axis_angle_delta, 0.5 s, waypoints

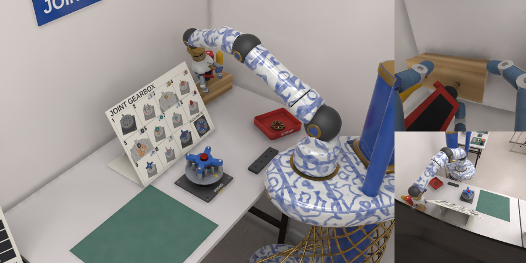R 284 -589 110, -31 -21 -93, 94 4 -32, 84, tips 0 -50 147, 43 25 147, -44 25 147. Base. Camera 663 1025 1148, -16 -77 -62, -98 20 0

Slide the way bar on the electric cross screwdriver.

position: 0.8 3.3 0.7; rotation: 0.37 -0.25 -0.89 0.6; gripper: 8.4; thumb: 0.0 0.0 0.0; index: 0.0 0.0 0.0; middle: 0.0 0.0 0.0
base: 0.0 0.0 0.0
